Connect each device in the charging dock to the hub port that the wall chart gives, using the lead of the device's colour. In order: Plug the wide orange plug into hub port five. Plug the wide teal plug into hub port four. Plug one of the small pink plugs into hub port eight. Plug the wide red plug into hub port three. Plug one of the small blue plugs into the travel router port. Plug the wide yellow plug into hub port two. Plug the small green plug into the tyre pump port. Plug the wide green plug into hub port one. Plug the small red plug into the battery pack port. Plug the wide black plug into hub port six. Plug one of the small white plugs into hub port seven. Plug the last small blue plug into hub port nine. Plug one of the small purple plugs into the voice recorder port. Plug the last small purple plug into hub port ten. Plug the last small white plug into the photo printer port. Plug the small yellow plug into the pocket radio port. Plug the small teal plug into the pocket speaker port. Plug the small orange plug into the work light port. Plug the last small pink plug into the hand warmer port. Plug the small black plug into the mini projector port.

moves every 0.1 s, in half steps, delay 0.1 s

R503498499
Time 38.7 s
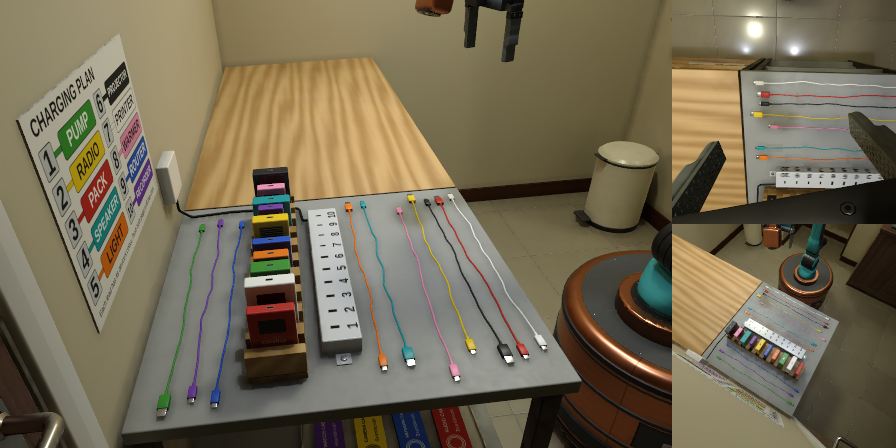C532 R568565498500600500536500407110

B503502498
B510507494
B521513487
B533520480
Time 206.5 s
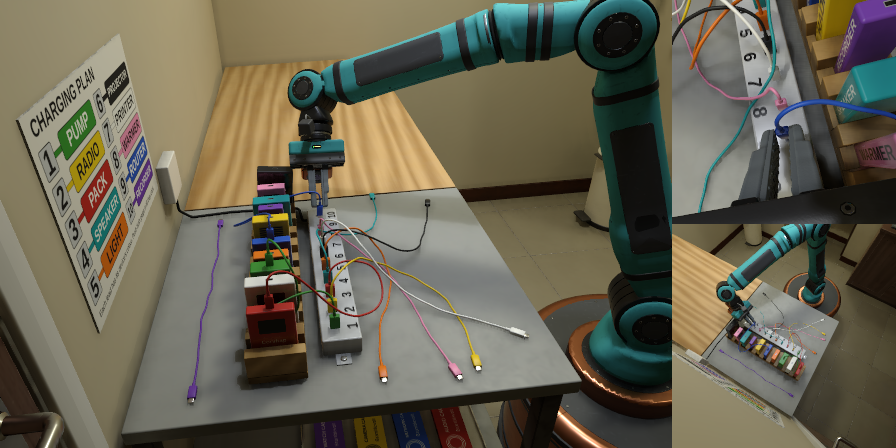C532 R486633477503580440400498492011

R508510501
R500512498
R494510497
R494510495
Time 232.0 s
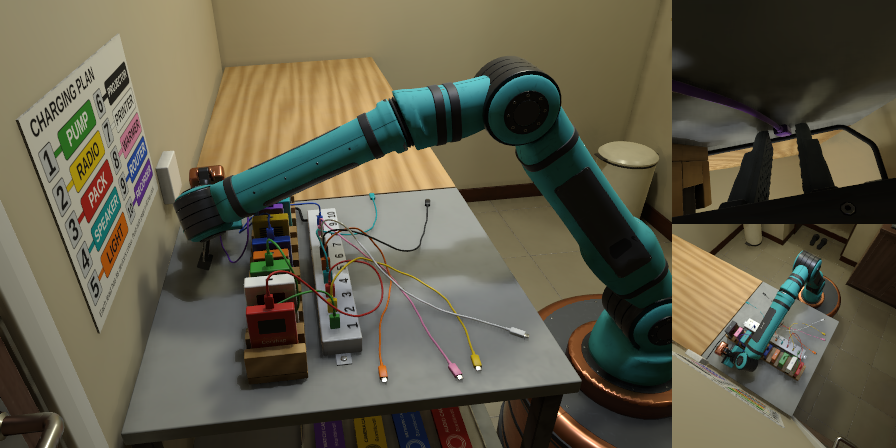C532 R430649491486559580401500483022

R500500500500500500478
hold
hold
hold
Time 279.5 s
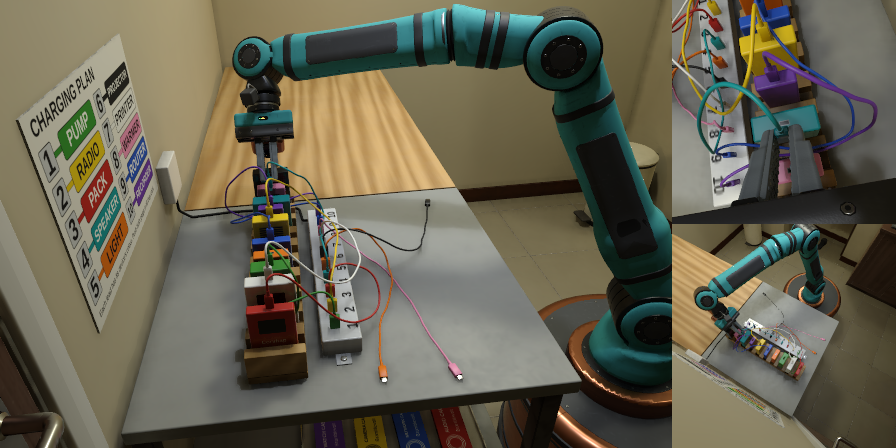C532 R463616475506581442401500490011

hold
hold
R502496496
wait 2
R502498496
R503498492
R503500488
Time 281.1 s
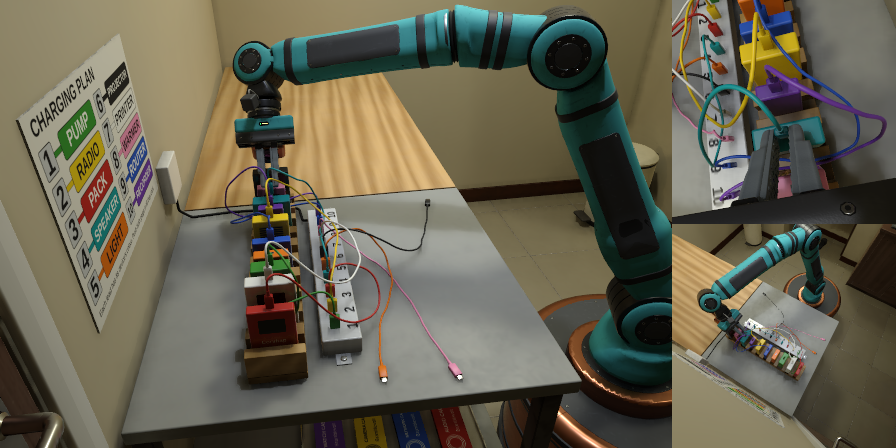C532 R463618471506581442401500490011

R502514498
R502512498
R500516496
R500518496
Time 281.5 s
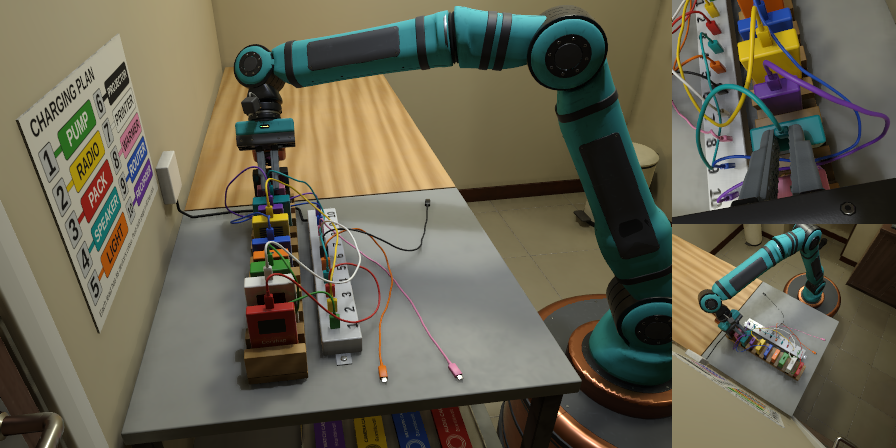C532 R463619471506581442401499490011

hold
R502514496
R502504496
R502498498
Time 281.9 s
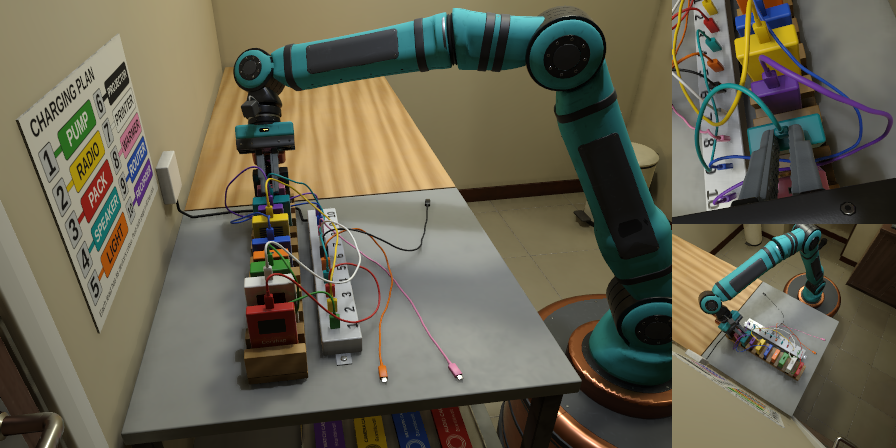C532 R463620471506581442401500490011

hold
hold
hold
R502498498500498500511
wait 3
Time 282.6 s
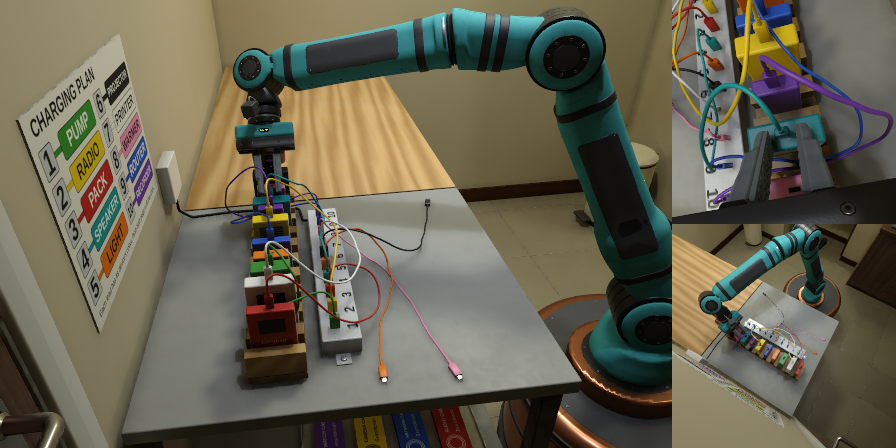C532 R463621471507581442401500489022

R502494500
R501486506
R500470514
R499448526
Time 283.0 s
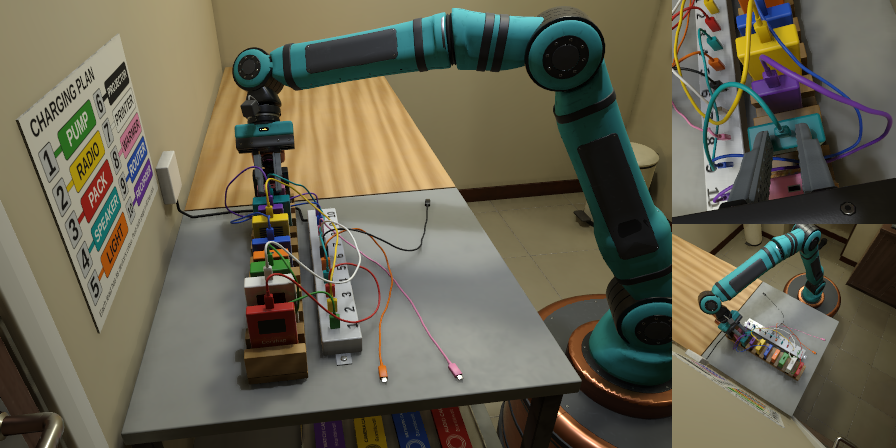C532 R463619472507581442401500489022

R501422528500500502500
R503396527500498504500
R509386509497490510500
R518388484496478518500
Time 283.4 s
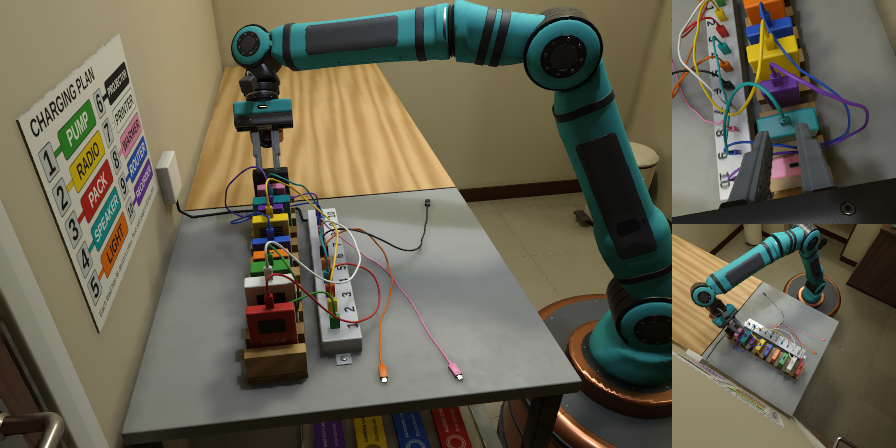C532 R463606476506581442401498488022

R530410455492462529500
R541436429489446543500
R550462414487436552500
R556478408485430560500
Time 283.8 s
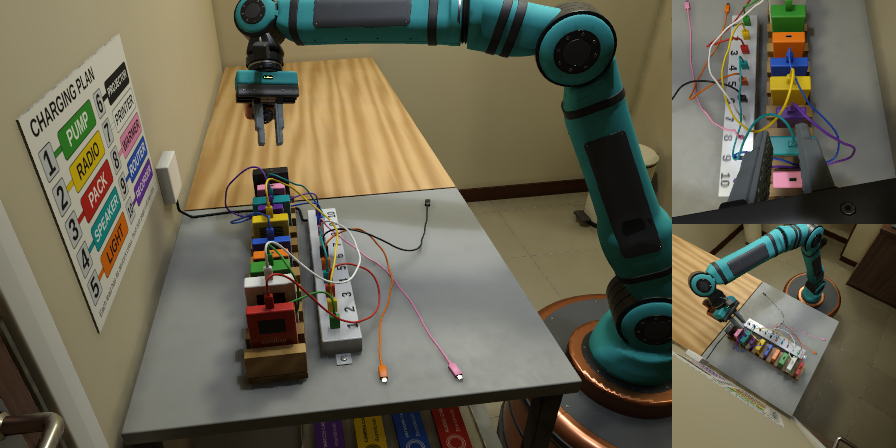C532 R468594468505579440409479465022

R557484404486428563500
R559488402487428565500
R559490402488430566500
R558492402486430567500
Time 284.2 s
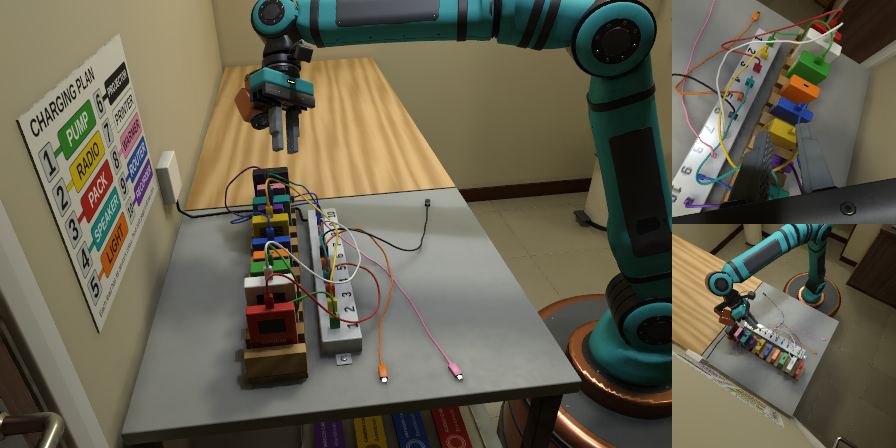C532 R475593455503577436436452440022

R557490403486432567500
R558492402487432568500
R558490403489432571500
R560492402490434571500
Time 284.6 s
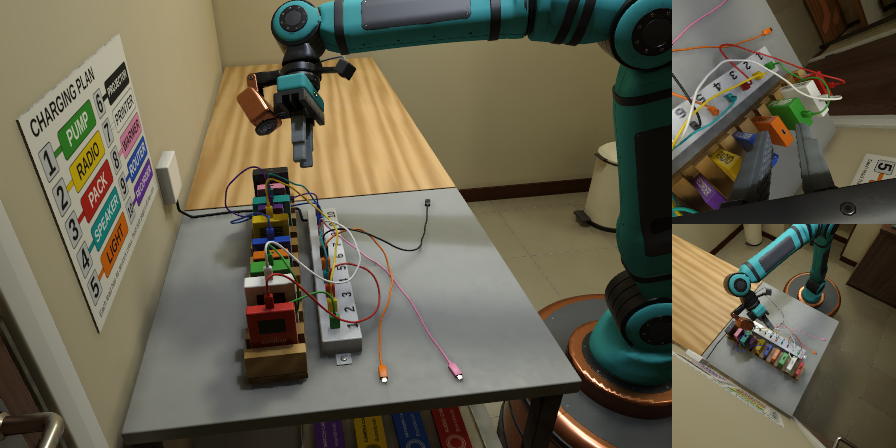C532 R485592438500572431489431428022

R559492405490434572500
R558494404491436574500
R559496405491436574500
R557502403492438575500
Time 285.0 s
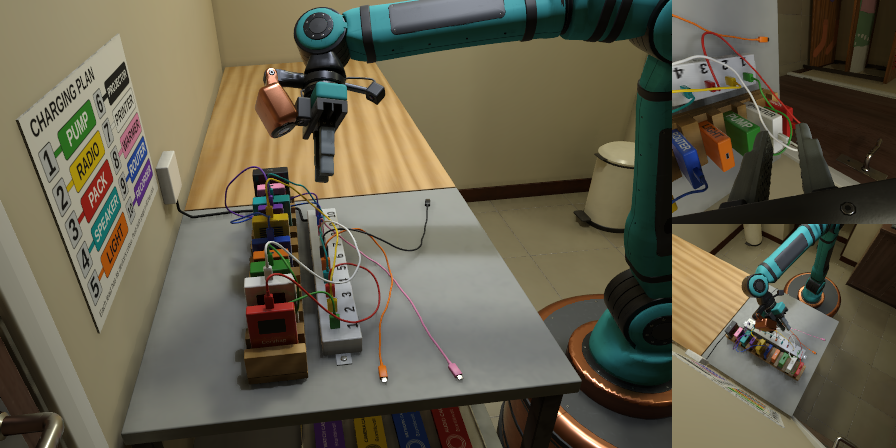C532 R494591423498568427541434437022

R558510404491438576500
R558522404492440577500
R559534405493440576500
R559550406494442577500
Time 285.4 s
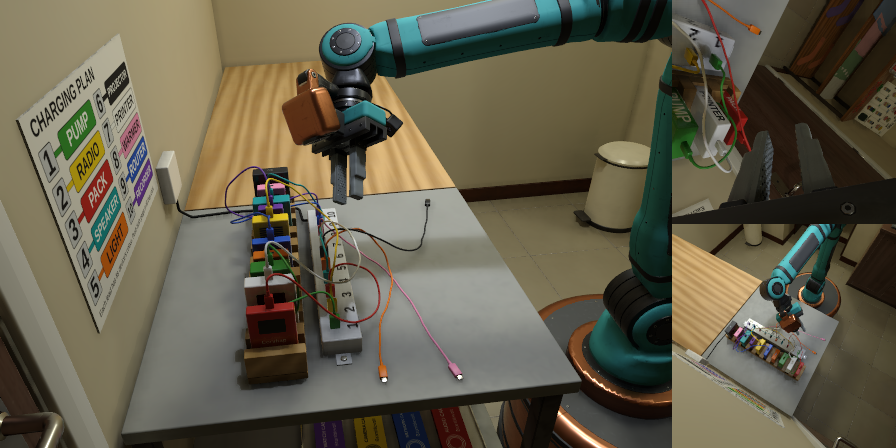C532 R503594408496564423581458460022

R554570411495446572500
R548592422495452566500
R537610440496462553500
R527624460497474537500
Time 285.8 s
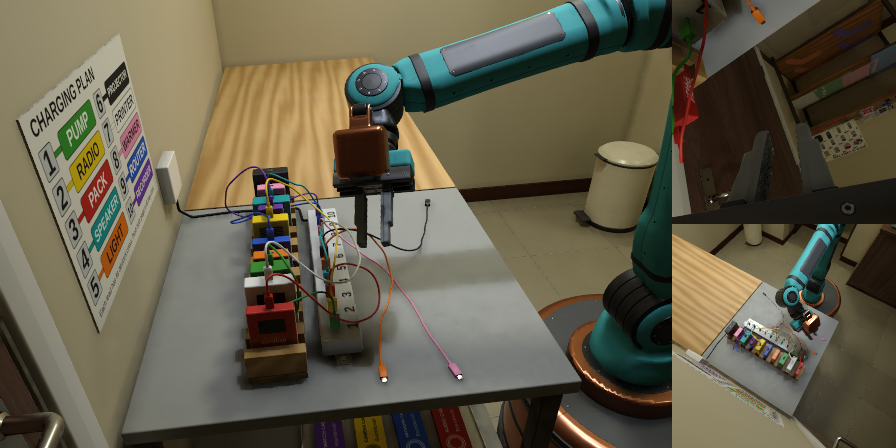C532 R510607395494560420599491486022

R517632475499486520500
R509634489
R506626497
R504612502
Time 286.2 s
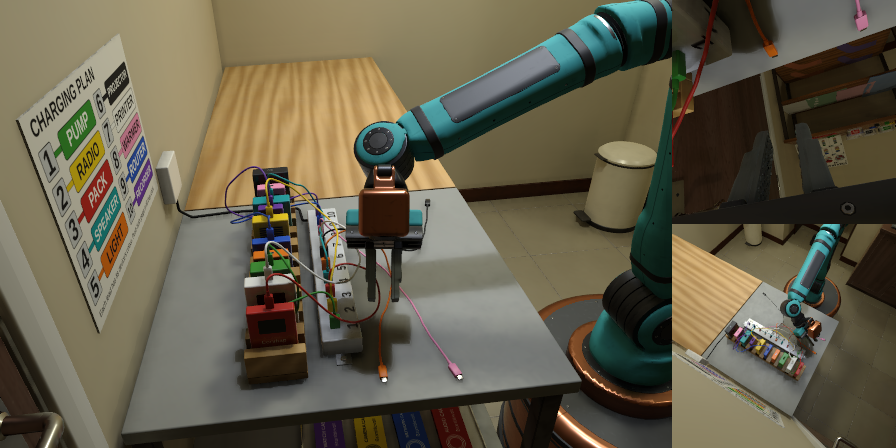C532 R512628391494559419600500492022

R502588502
R502560502
R500536500
hold
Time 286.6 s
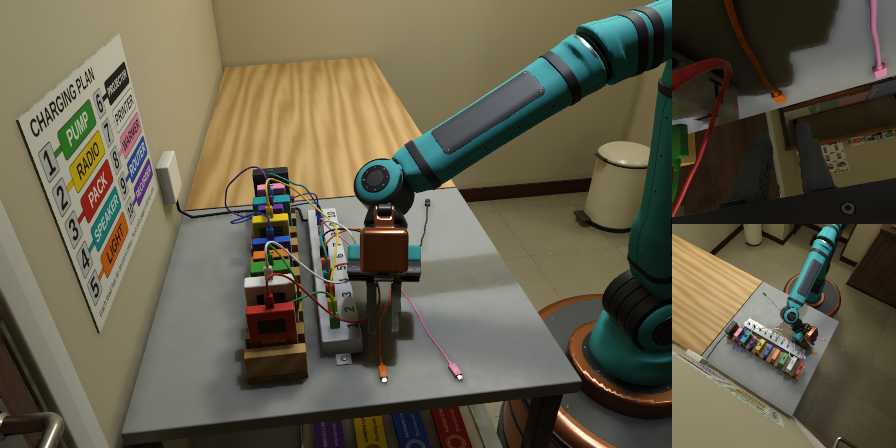C532 R512640392494559419600500492022

R502506500
hold
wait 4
R500496504
hold
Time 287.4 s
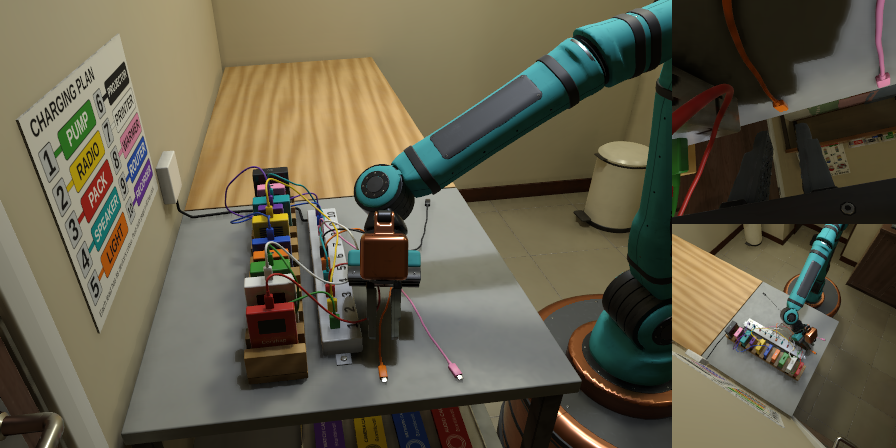C532 R512641392494559420600500492022

hold
R502498502
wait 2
R501502492
R501508482
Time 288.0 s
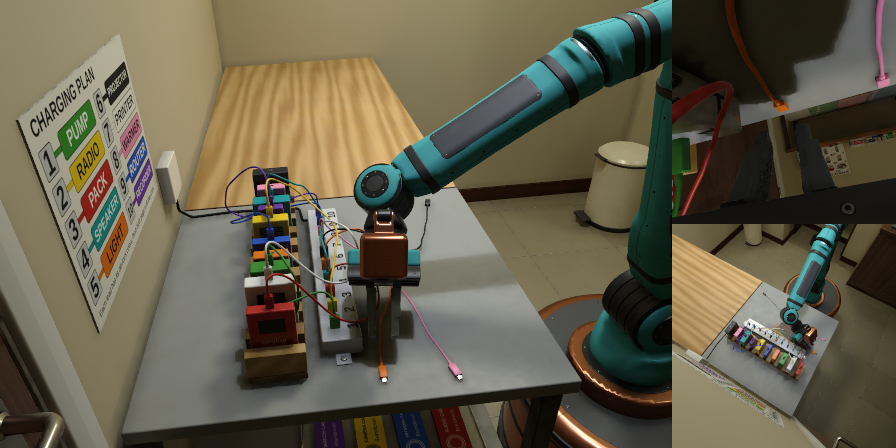C532 R512641392494559420600500492022

R499520468
R497530458
R497536460
R499536468
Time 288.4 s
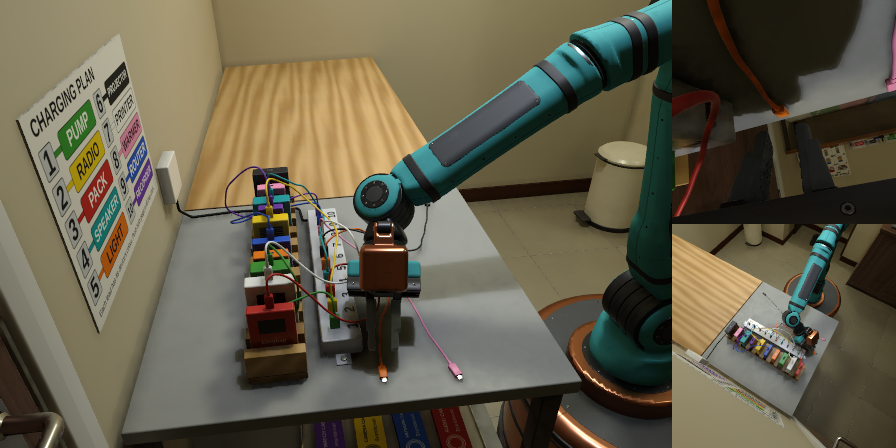C532 R512645386494559420600500492022

R501530482
R501520490
R502512496
hold
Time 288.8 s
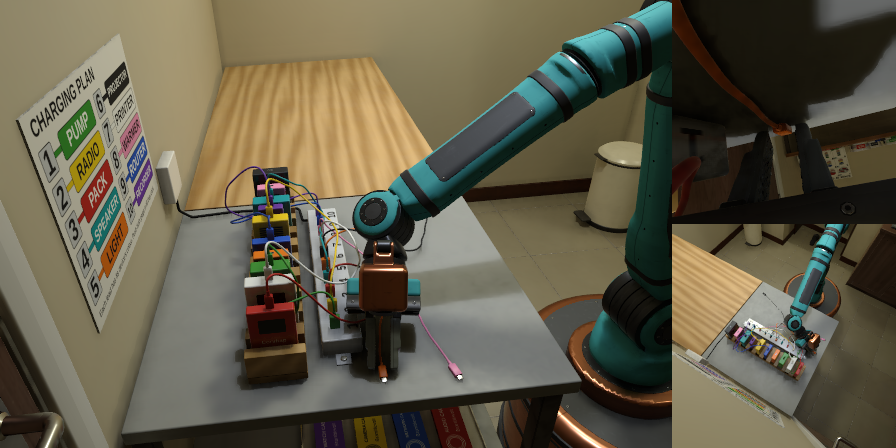C532 R511649384494559420600500492022

hold
hold
R502500502500500500478
hold
hold
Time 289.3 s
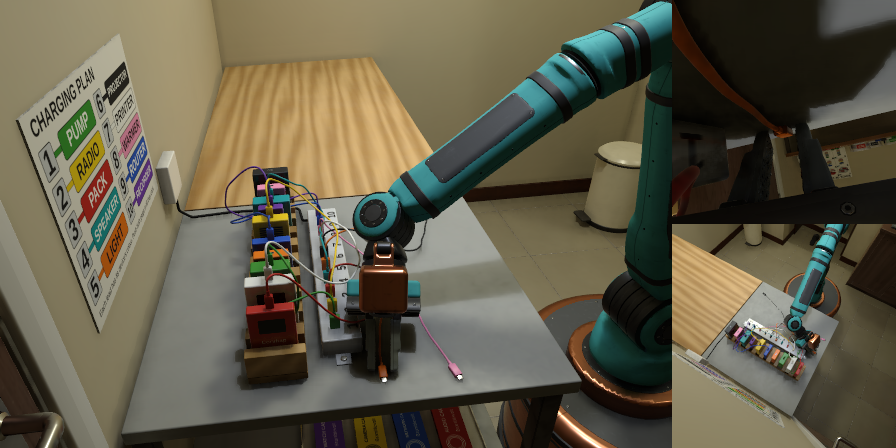C532 R511649384494559419600500492012

hold
R502500500
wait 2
E509500
E532498
E566496
E600494
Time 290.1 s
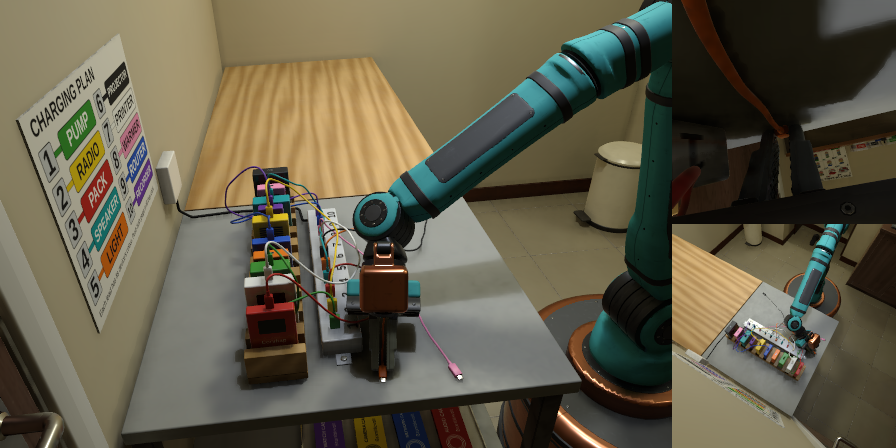C532 R511649384494559419600500492011

E624492
E632492
E622492
E595494
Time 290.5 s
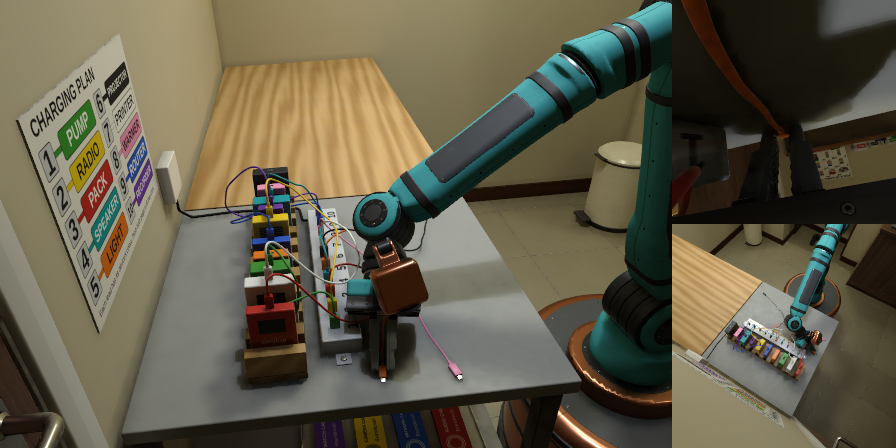C532 R511649384494559419600500492011

hold
hold
hold
hold
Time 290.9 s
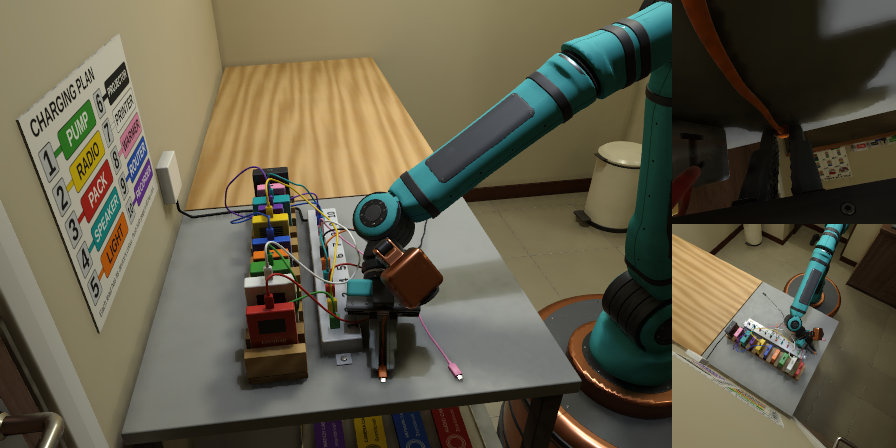C532 R511649384494559419600500492011

hold
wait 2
R503492500
R503480500
R503454500
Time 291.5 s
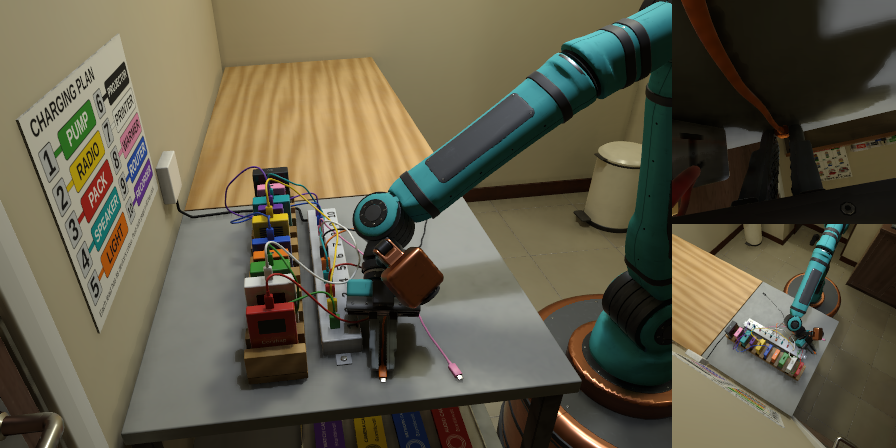C532 R511649384494559419600500492011

R502424501
R502390501
R502362501
R500344503
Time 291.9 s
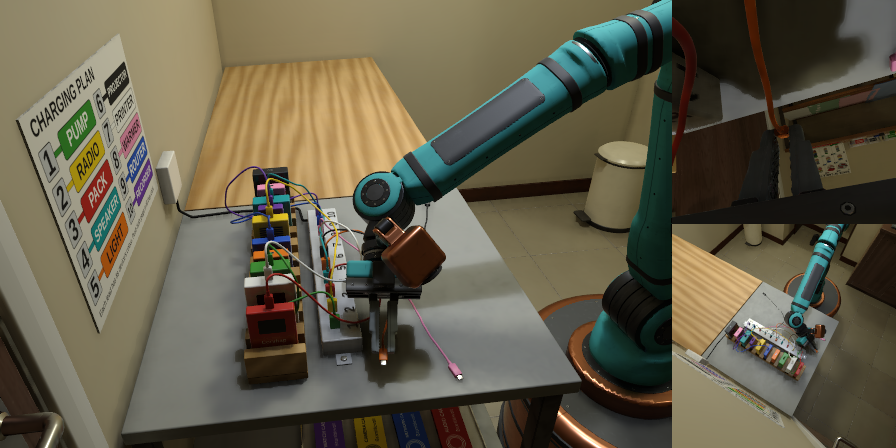C532 R511635384494559420600500492011

R499334504502500501500
R490334510510498502500
R479342517525498503500
R461362531544498504500
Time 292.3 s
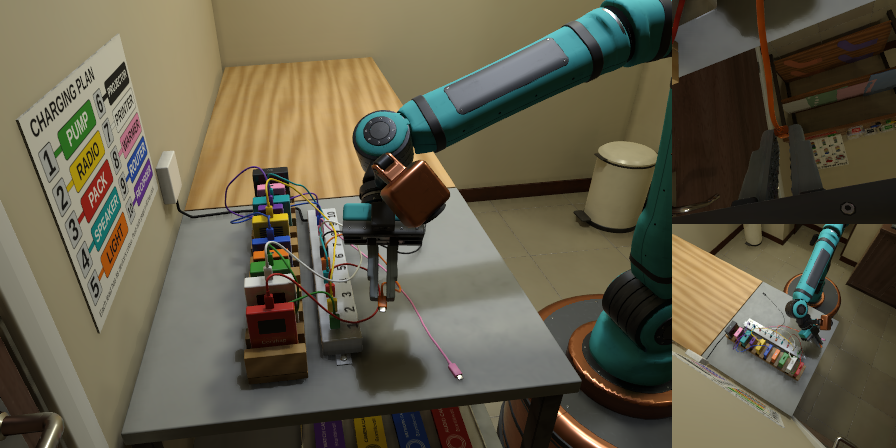C532 R510610385494563422600501493011

R442384545562498506500
R429412559575496506500
R419436566586494505500
R415458570590494505500
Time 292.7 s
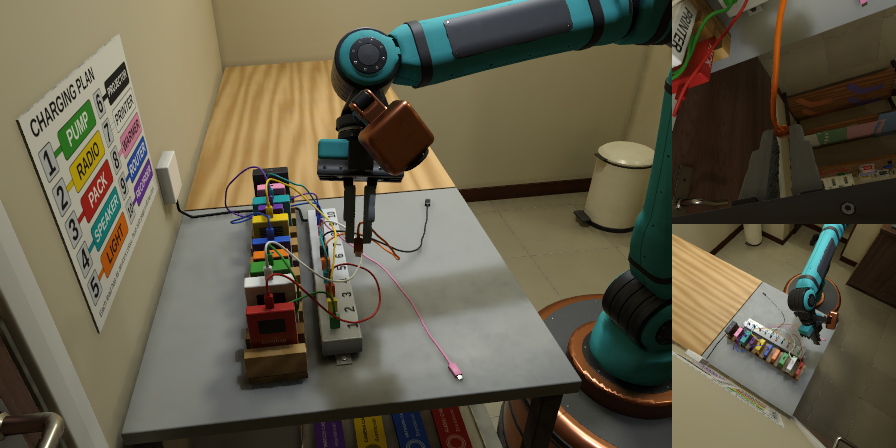C532 R500594392494586449600505496011

R413472575595494504500
R414482577595494503500
R415488576595494501500
R414492575595492500500
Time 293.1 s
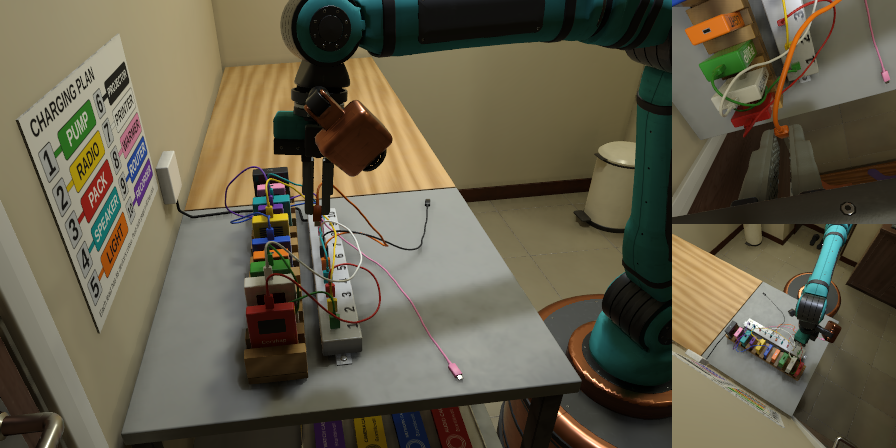C532 R487591404493600496600507503011

R415496574594492499500
R420508569588492497500
R429522562578494498500
R447548547561496497500
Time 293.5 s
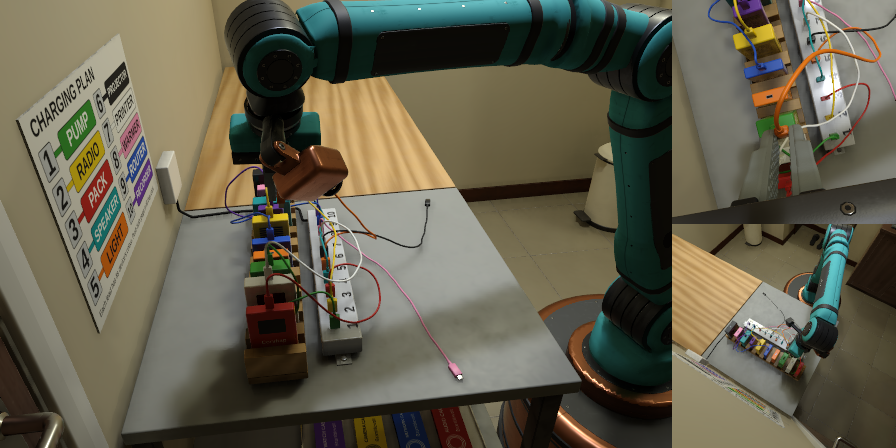C532 R474591415493591541600503509011

R464572534545498497500
R480592520527498498500
R491602510
R500592504
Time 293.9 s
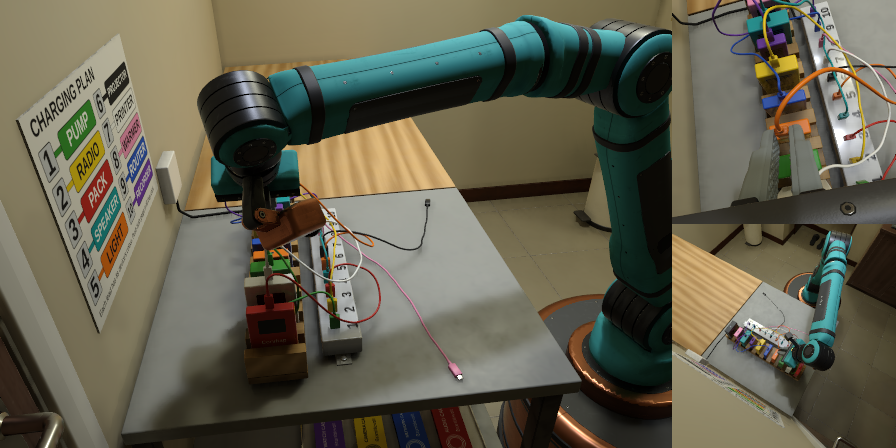C532 R469604419494581559599500510011

R501576502
R503554501
R501534502
hold
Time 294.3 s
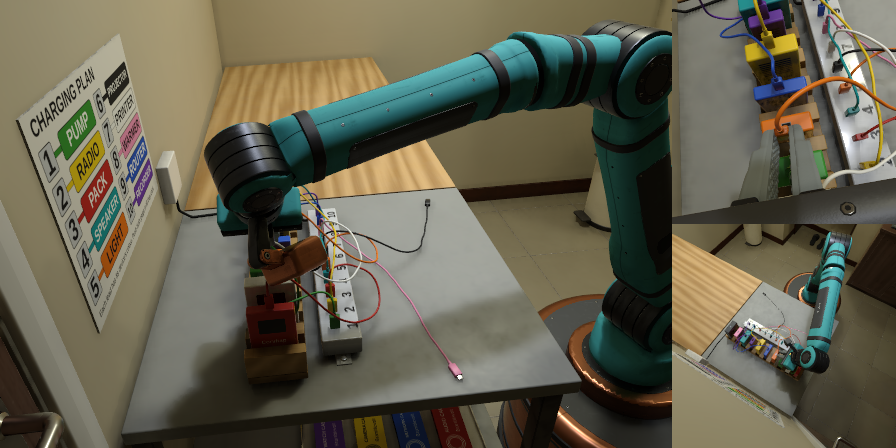C532 R469614419493581559599500511011

R501506502
hold
hold
hold
hold
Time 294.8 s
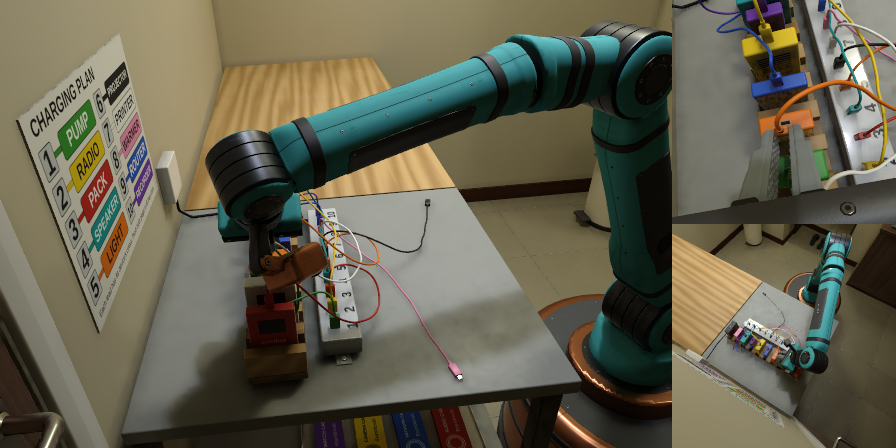C532 R469615419493581559599500511011

R503498505
R502500510
R500500515
R501500517
R501500517
R500502515
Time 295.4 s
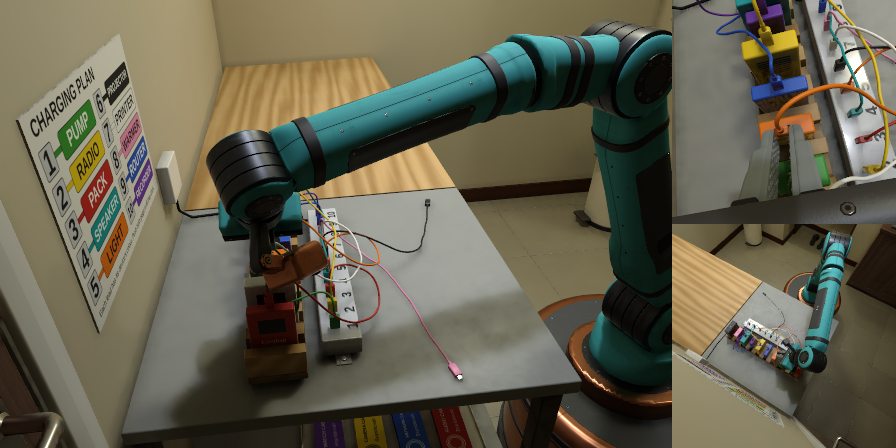C532 R468616421493581559599500511011

R501504513
R502508508
R502510504
R501512502
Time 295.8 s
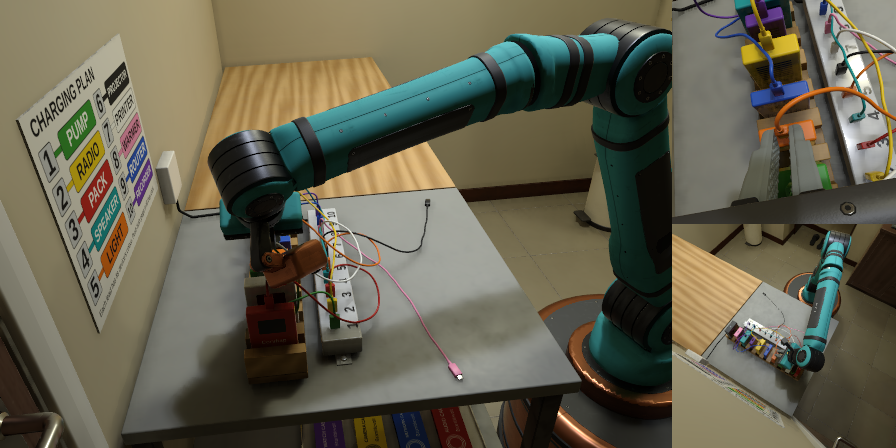C532 R468617422493581559599500511011

R501512502
R502514504
R502514504
R502518504
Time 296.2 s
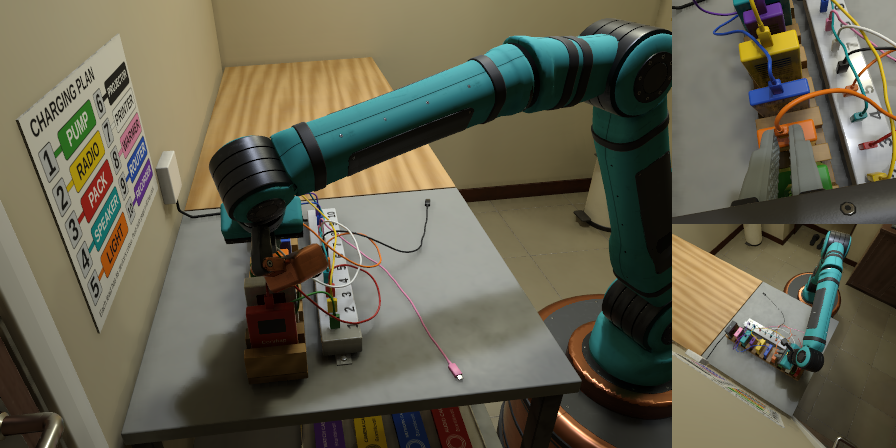C532 R468619422493581559599500511011

hold
hold
R501510502
R501502502
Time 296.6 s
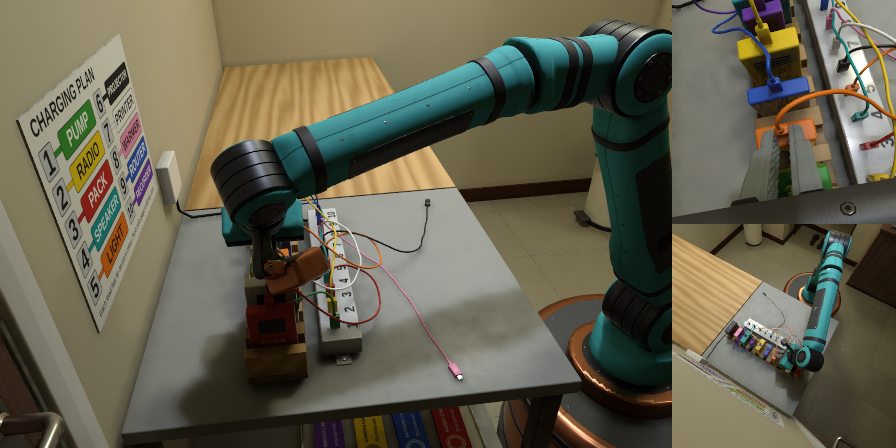C532 R468620422493581559599500511011

hold
hold
R503498501
hold
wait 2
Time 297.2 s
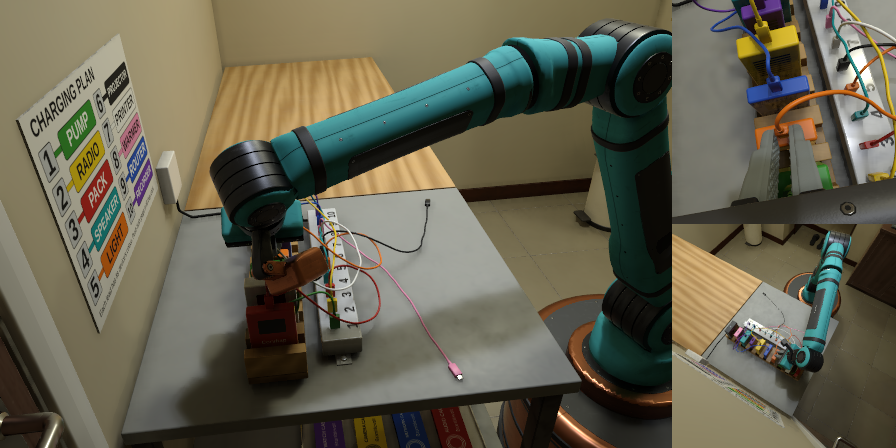C532 R468620422493581559599500511011

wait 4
R501496502500500500511
hold
hold
hold
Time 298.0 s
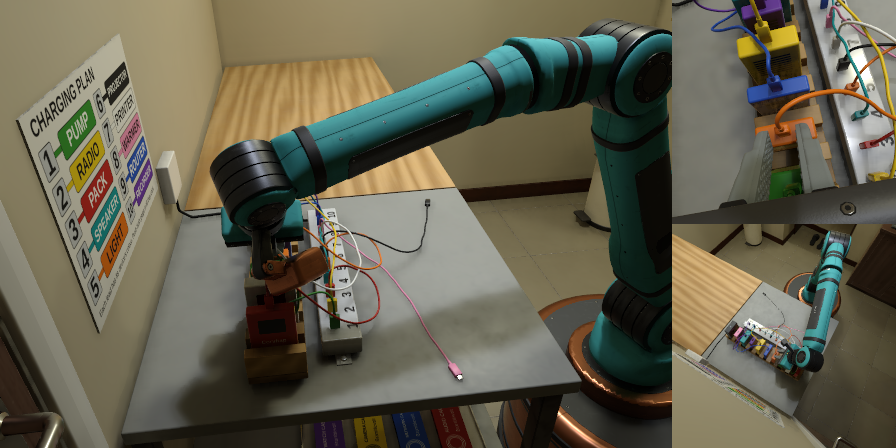C532 R468620422493581559599500511022

R503498503
R503496501
R503490497
R503476488
R503456477
R506428471
R507402468497500499500
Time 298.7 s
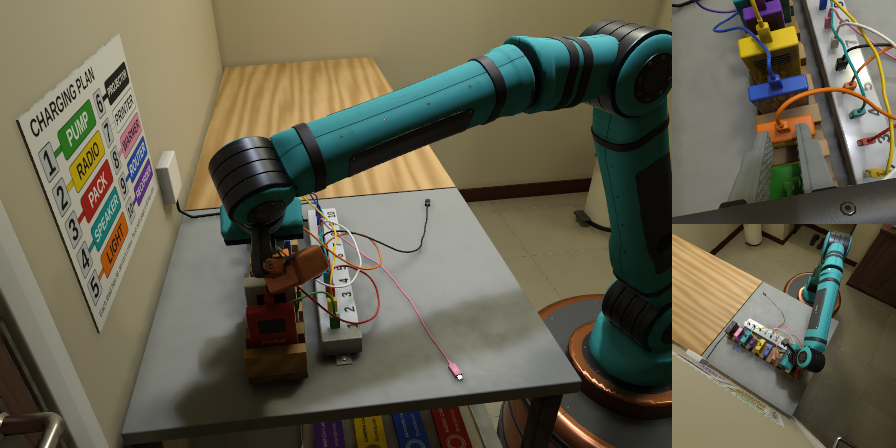C532 R469616420493581559599500511022

R518390472492500497500
R531390477482500495500
R556410477465498490500
R581436471448496486500
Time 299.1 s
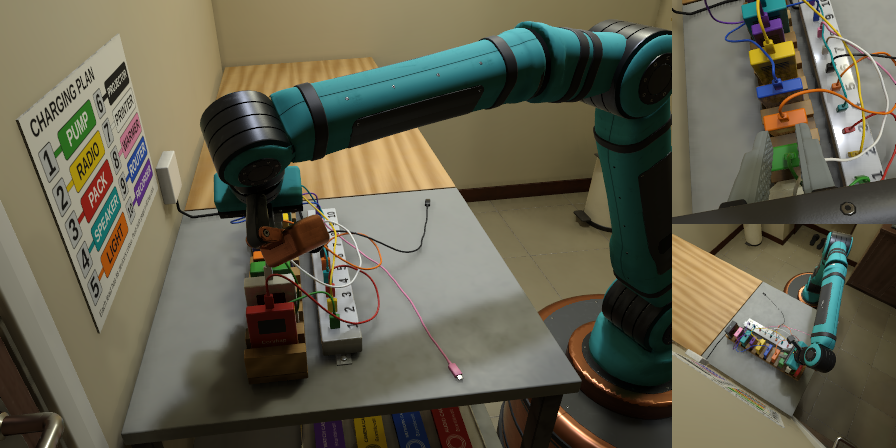C532 R470602415494583556599499511022

R606464464432494480500
R622484456421492478500
R630502453416492478500
R632514451412492478500
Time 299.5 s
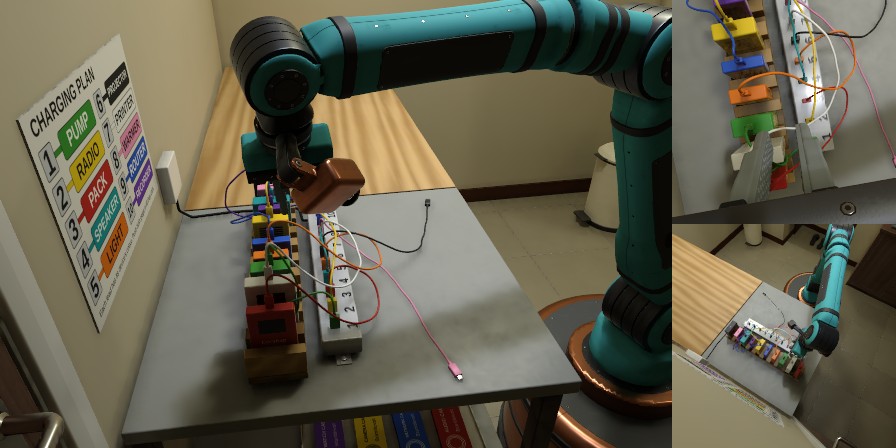C532 R484595410501596528599495515022

R630536451414492479500
R626558451414492480500
R623582453418492482500
R618602456419494484500
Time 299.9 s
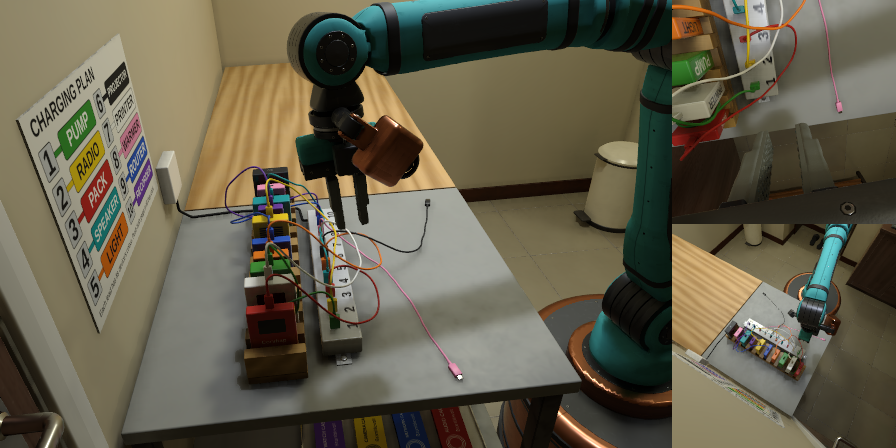C532 R507601402513597478597492524022

R613614461423494486500
R608622462426496486500
R599622468433496488500
R588622470441498490500
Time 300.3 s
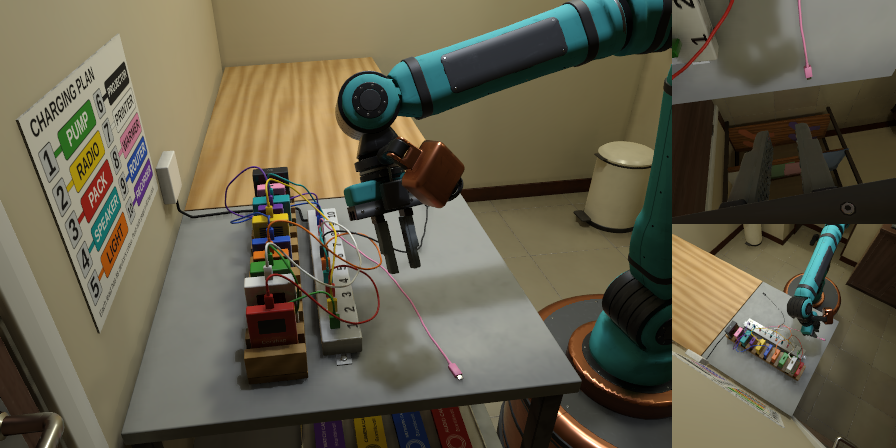C532 R524618395522579443595496530022

R570612479454498493500
R551600486467500494500
R530576492479500497500
R517552496489500498500
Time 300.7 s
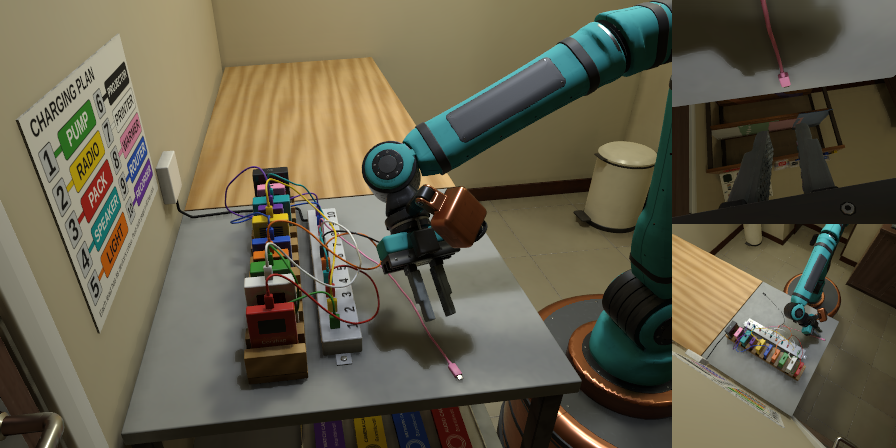C532 R534635391525561425595500532022

R509530499
hold
hold
hold
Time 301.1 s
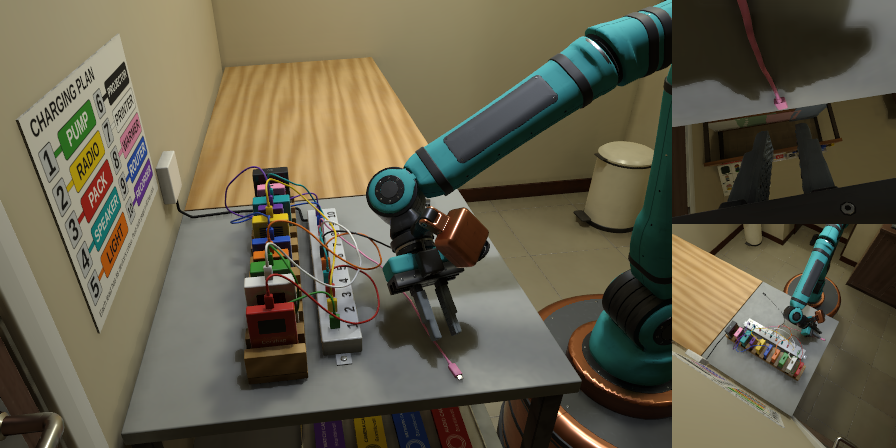C532 R536641391526559423595500532022

hold
E498500
E480501
E450503
E413506
E384508
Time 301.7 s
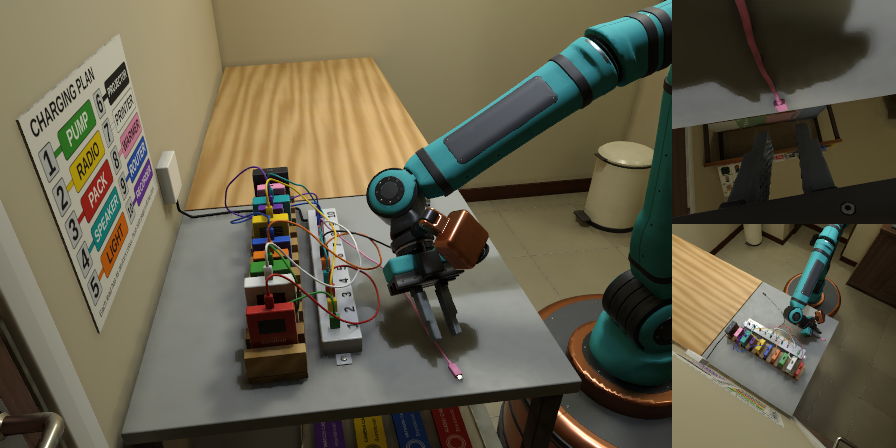C532 R536641391526559423595500532022

E368508
E371508
E392507
E428505
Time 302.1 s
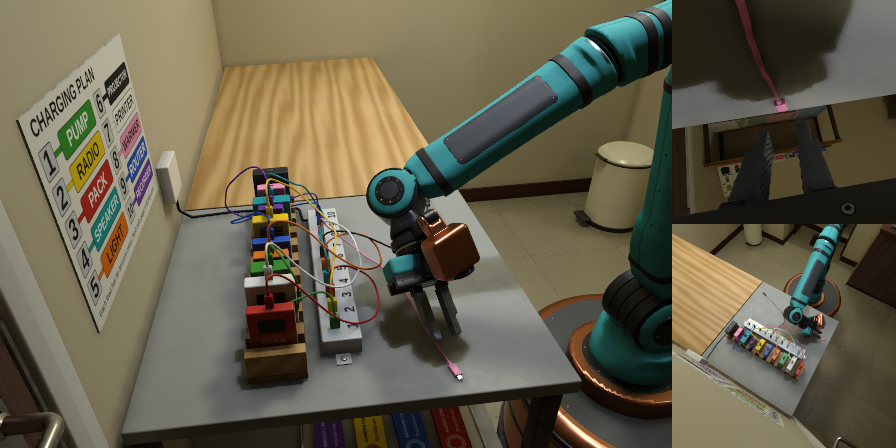C532 R536641391526559423595500532022

hold
hold
hold
hold
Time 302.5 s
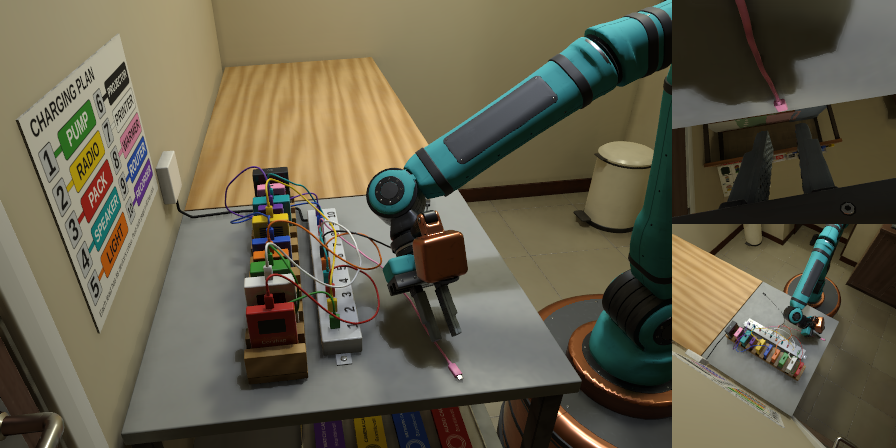C532 R536641391526559423595500532022

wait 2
R504502495
R506508489
R510516476
R511524468500498500500
